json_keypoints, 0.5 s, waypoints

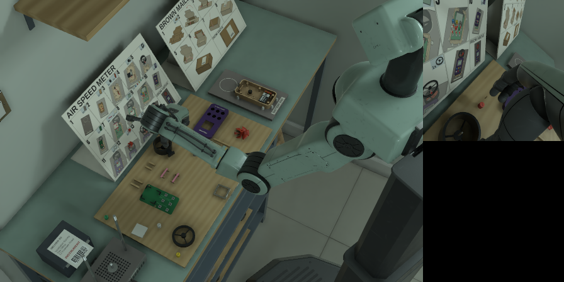R 666 128 851, 1 -1 -100, 49 -87 1, 82, tips 20 5 149, 31 107 150, 8 107 150, -13 48 80. Base. Camera -284 667 2288, 47 -35 -81, -61 -79 -1
{"arm": {"points": [664.4, 128.7, 971.1, 640.5, 172.7, 850.6, 690.7, 83.5, 851.6], "thumb": [19.6, 5.4, 148.8], "index": [30.8, 106.9, 150.1], "middle": [8.3, 106.6, 149.7], "ring": [-13.4, 48.3, 80.1]}, "base": [0.0, 0.0, 0.000]}

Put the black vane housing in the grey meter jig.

{"arm": {"points": [670.1, 170.0, 973.1, 652.2, 218.0, 853.1, 688.0, 122.1, 853.1], "thumb": [19.7, 5.8, 148.8], "index": [30.3, 107.5, 150.0], "middle": [8.3, 107.1, 149.6], "ring": [-13.5, 48.2, 79.5]}, "base": [0.6, 0.0, 0.000]}
